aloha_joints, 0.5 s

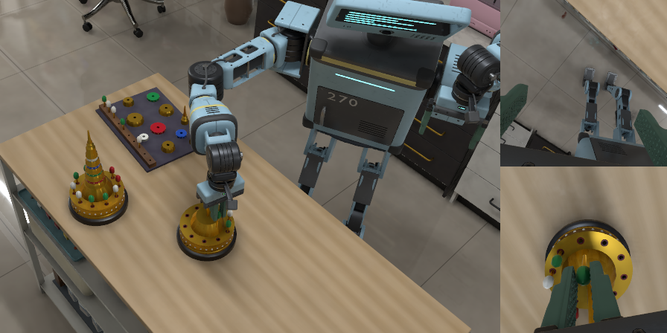R joints 111 32 -84 67 -93 95 -16, 614 -247 169, 0 0 -100, 78 -62 0, 15. L joints 8 143 43 108 144 -89 45, 363 234 427, 0 0 -100, 0 -100 0, 110. Torso joints 453. Base. Camera 1525 57 1356, -67 -17 -72, -34 94 9
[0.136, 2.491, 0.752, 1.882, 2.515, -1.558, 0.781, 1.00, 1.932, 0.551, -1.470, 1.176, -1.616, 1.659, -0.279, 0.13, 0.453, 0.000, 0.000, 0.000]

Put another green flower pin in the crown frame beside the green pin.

[0.136, 2.491, 0.752, 1.881, 2.515, -1.558, 0.781, 1.00, 1.870, 0.552, -1.484, 1.189, -1.644, 1.593, -0.269, 0.00, 0.453, 0.000, 0.000, 0.000]
